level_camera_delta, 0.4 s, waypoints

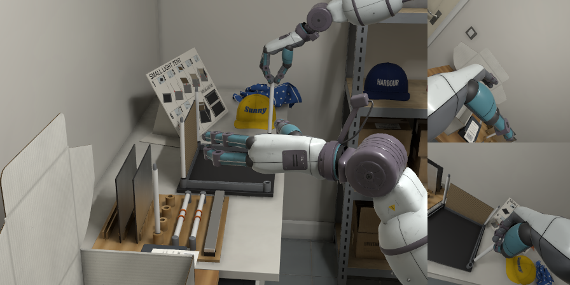R 197 618 2052, -10 99 7, -96 -12 25, 0, tips 22 49 153, 34 67 154, 9 67 154. L 56 426 1070, -41 9 91, 91 -6 42, 119, tips 21 13 152, 30 -130 154, 6 -130 154. Base. Camera 1685, 0 38 92, 100 1 0

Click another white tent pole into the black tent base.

R505507500500500500501t501504499i499498499m500499499 L500500500500500502500t500500500 B500500500
